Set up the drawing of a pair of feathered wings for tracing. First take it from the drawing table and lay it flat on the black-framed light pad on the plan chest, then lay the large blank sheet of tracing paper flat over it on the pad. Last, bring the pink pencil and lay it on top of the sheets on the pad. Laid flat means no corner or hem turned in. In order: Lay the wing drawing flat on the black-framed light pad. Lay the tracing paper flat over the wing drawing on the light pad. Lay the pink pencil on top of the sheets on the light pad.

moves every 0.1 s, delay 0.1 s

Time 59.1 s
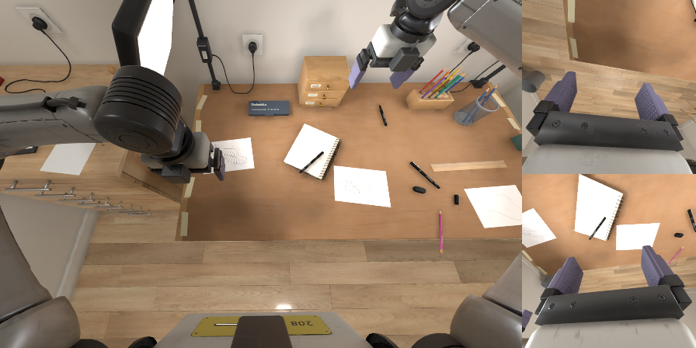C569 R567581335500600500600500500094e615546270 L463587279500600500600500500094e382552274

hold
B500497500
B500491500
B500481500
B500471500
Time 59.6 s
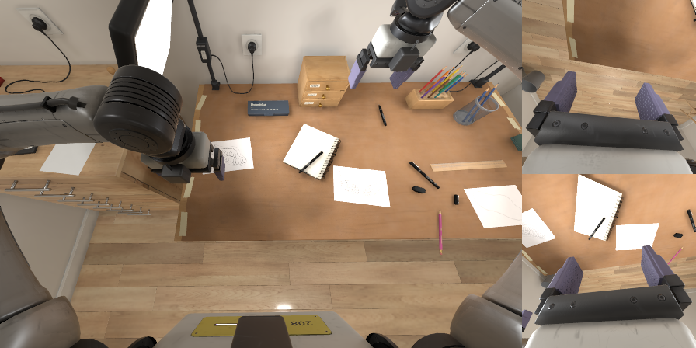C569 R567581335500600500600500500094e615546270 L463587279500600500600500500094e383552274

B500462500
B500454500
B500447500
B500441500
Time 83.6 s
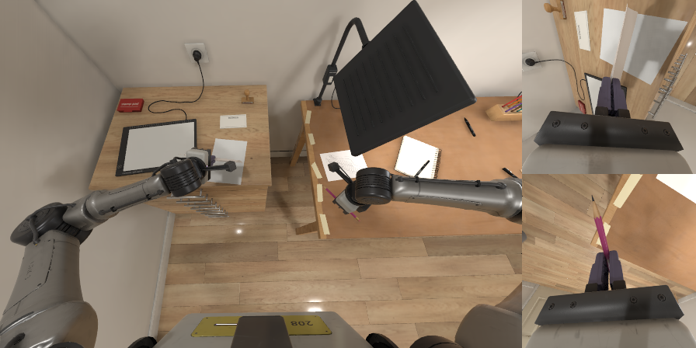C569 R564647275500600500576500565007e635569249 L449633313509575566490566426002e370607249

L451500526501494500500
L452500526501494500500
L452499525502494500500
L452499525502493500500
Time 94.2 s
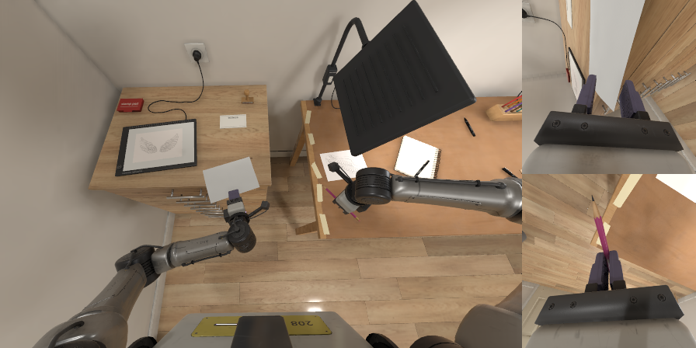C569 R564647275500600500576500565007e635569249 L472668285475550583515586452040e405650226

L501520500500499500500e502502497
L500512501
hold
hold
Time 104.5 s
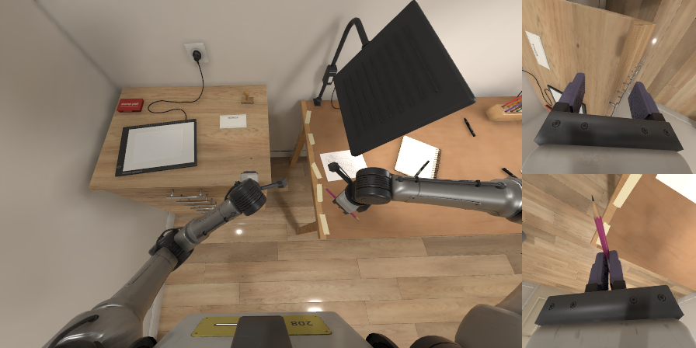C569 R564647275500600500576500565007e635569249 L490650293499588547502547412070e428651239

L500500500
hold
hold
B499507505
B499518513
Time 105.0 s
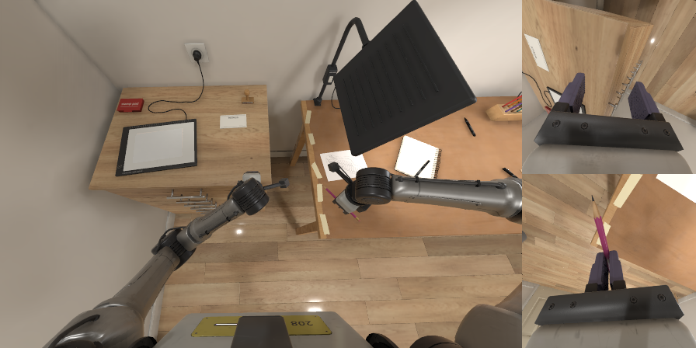C569 R564647275500600500576500565007e634569250 L490650293499589546502546411070e427651239

B500531522
B501543530
B501553537
B502561542
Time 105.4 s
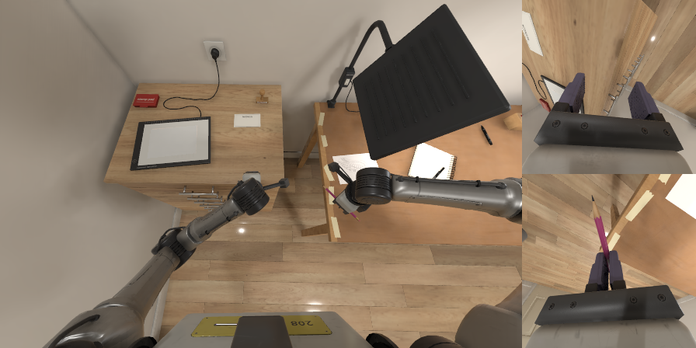C569 R564647275500600500576500565007e631569251 L490650293499589547502547411070e424651238

B505565545
B507565545
B508563545
B510557541
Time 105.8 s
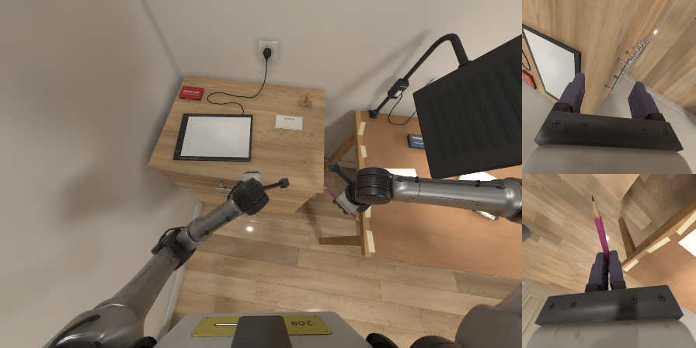C569 R564647275500600500576500565007e631569252 L490650293499588547502547412070e424651239

B511549536
B510540529
B507528521
B504516512
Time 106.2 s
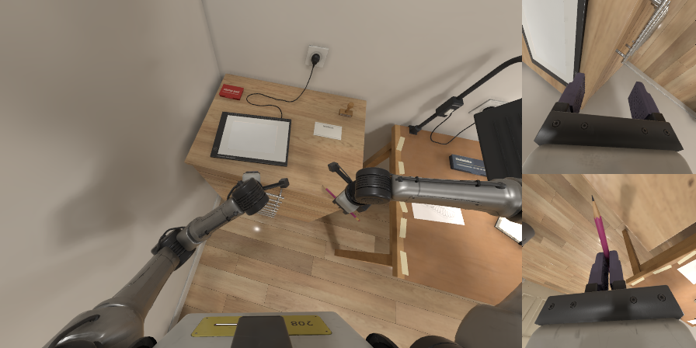C569 R564647275500600500576500565007e634569250 L490650293499588547502547412070e427651239

hold
hold
hold
hold
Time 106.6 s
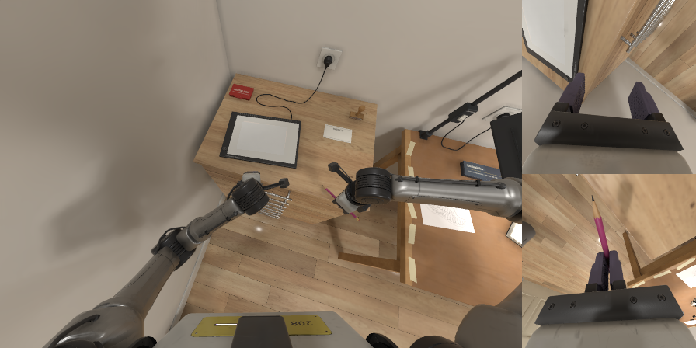C569 R564647275500600500576500565007e635569249 L490650293499589546502546411070e428651239

hold
hold
hold
hold
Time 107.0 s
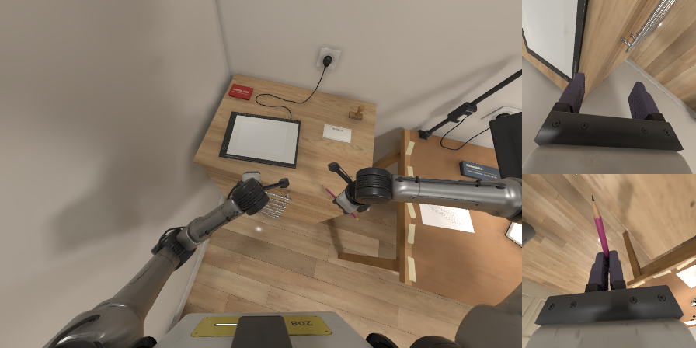C569 R564647275500600500576500565007e635569249 L490650293499589546502546411070e428651239

hold
R493500507500499500500
R486501516500498500500
R477501526500497500500
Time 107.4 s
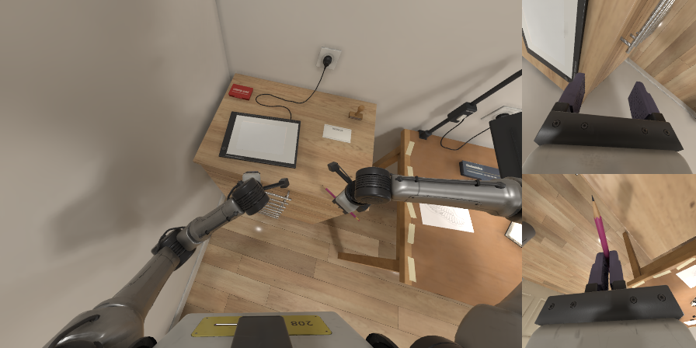C569 R562647276500600500576500565007e633569253 L490650293499589546502546411070e428651239

R471502533500497500500
R466502538500496500500
R464502540500496500500e464501537
R463502541500496500500e462499535
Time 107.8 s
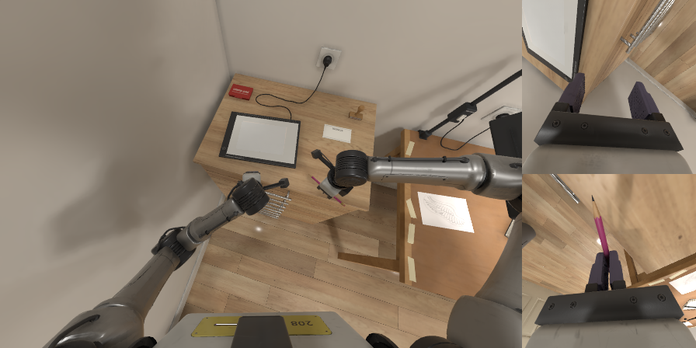C569 R550648291500600499572500569007e619570269 L490650293499589546502547411070e428651239

R464502541501496501500e461501531
R464502541501496501500e460503528
R464502540500495500500
R463502541500495500500
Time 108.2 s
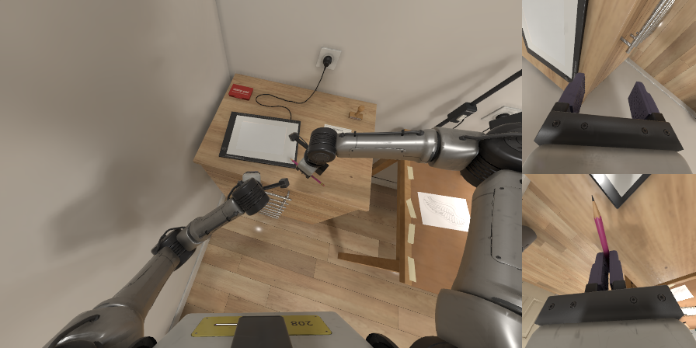C569 R535649308500600500568500573007e602571281 L490650293499589546502546411070e428651239

R463502541501496500500
R464503541501496500500
R464503541501496500500
R464503541500496500500e450508514
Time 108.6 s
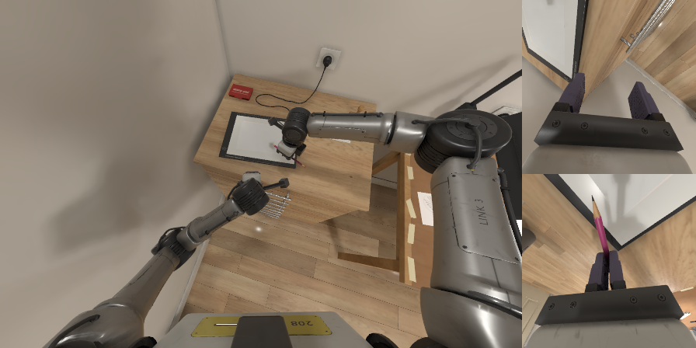C569 R519650326500600499563500578007e583575290 L490650293499589546502547411070e428651239

R465505541501495500500e448509511
R467513539501496500500e446516507
R471523535
R477529528501499500500
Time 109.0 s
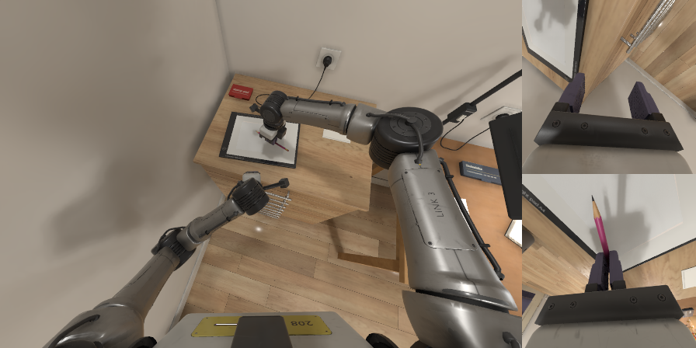C569 R505654342500600499559501581007e561582293 L490650293499588547502547412070e428651239

R484528521
R492524513
R497520507
R500518503
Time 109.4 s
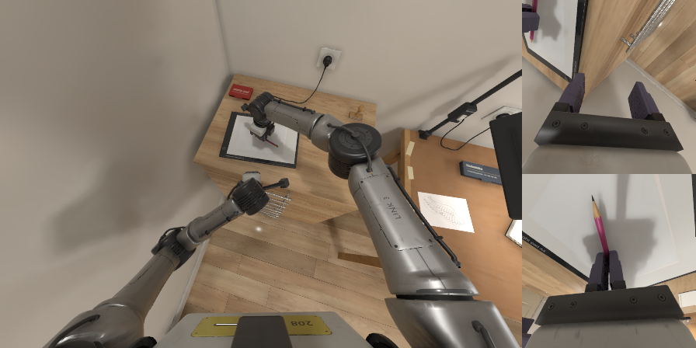C569 R499665350500600500558500581007e546591291 L490650293499589546502546411070e428651239

R500515501500500500519
R501509501
hold
hold
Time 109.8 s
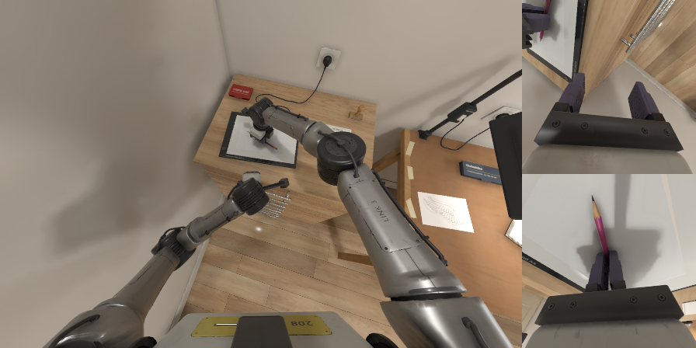C569 R498670351500600500558500581011e544594289 L490650293499589546502546411070e428651239

hold
hold
hold
R500500500
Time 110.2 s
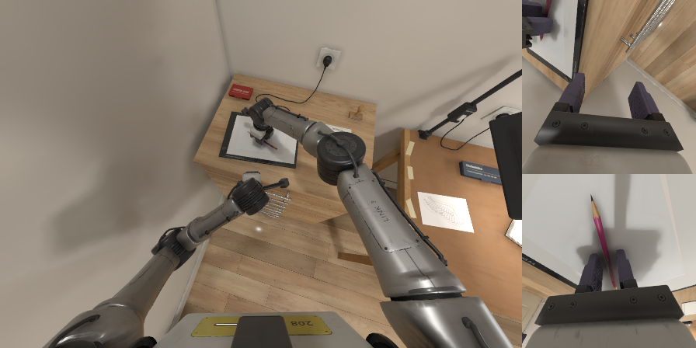C569 R499670351500600500558500581026e544594289 L490650293499589546502546411070e428651239

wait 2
R500492499500500500504
R500482499500500500513
R502471499e517478508
R505465495500500500522e524473509
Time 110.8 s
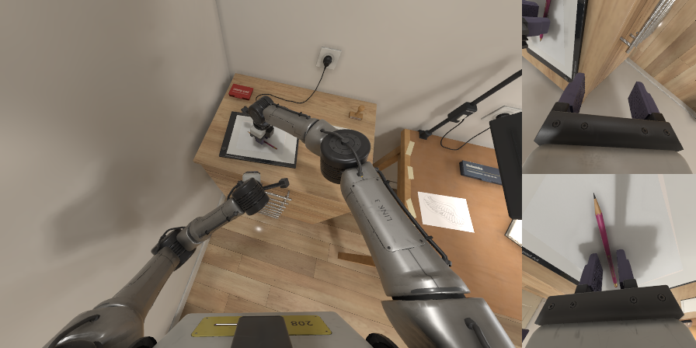C569 R498665351500600500558500581031e548589291 L490650293499589546502546411070e428651239

R513467484e540472507
R522473473500500500511e551474504
R528481465e552477501
R529484463499500500508
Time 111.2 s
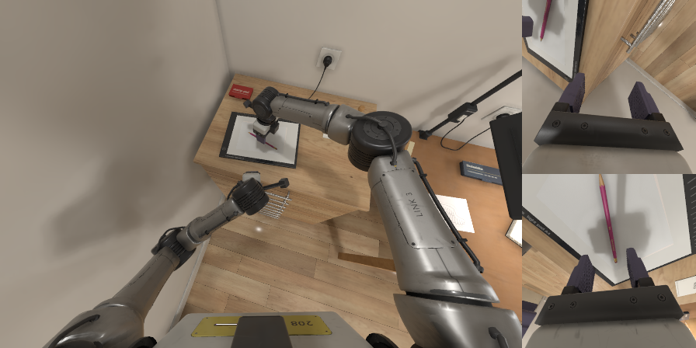C569 R505652343500600501558499581055e567577293 L490650293499589546502546411070e428651239

R529486462
R530487462499500500508
R530487461
R530487463500500500506
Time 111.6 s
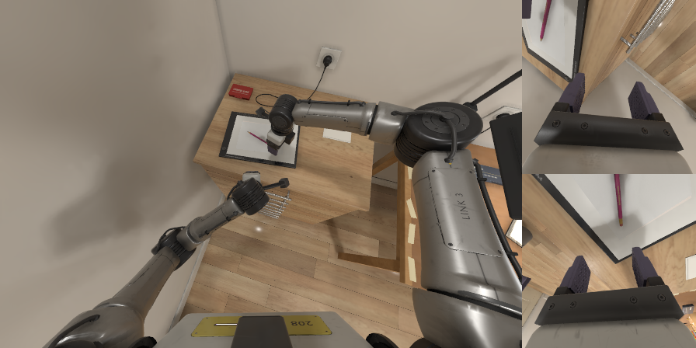C569 R517645326500600500558500581071e587571289 L490650293499589546502546411070e428651239

R527488466
R524490470499500500503e530487487
R518492477e521490490
R512494484
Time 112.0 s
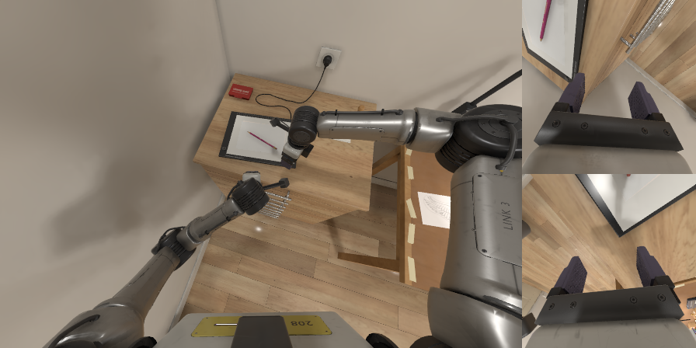C569 R528641313500600500558500581080e600566283 L490650293499589546502546411070e428651239

R506497492
R502500497
hold
hold
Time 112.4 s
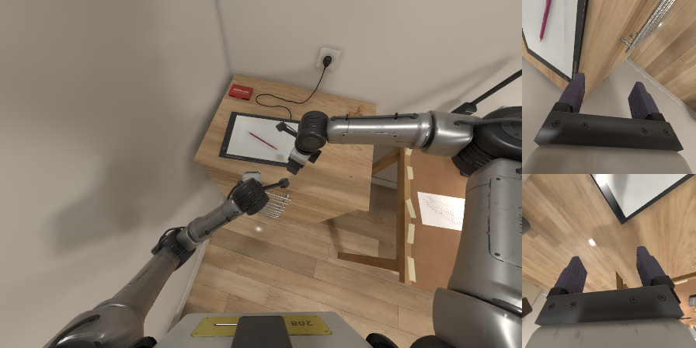C569 R530640309500600500558500581080e602566282 L490650293499589546502546411070e428651239

hold
hold
hold
hold
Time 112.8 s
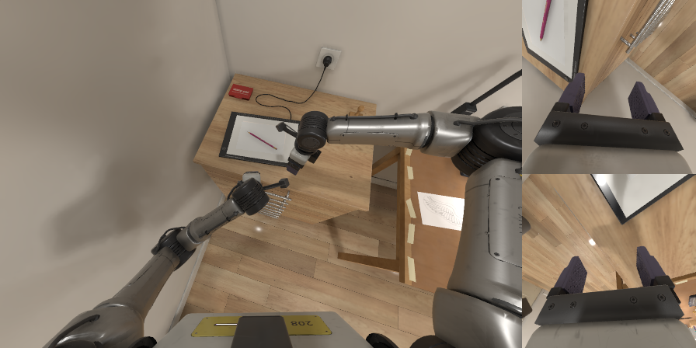C569 R530640309500600500558500581080e602566282 L490650293499589546502546411070e428651239

hold
hold
hold
hold
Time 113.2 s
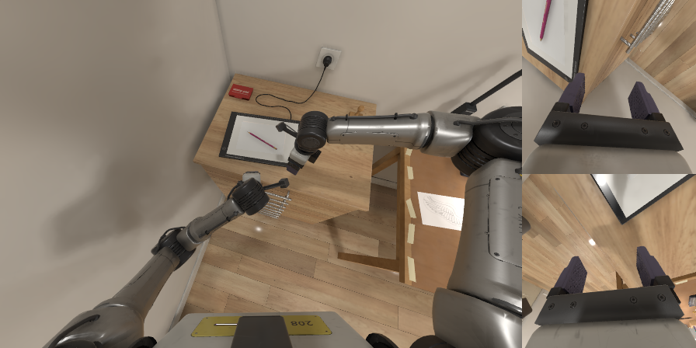C569 R530640309500600500558500581080e602566282 L490650293499589546502546411070e428651239

done
